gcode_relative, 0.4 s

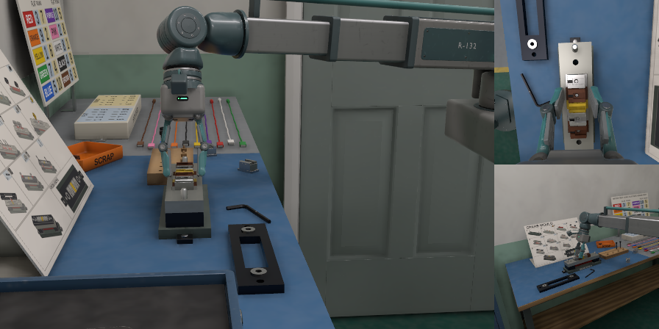R 759 321 936, 0 34 -94, 100 0 0, 42. Base. Camera 743 1370 1217, -8 -96 -25, -100 8 0

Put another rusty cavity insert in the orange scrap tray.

G91 G1 X0.1 Y0.4 Z0.0 A0.2 B0.0 C0.0 S0.0
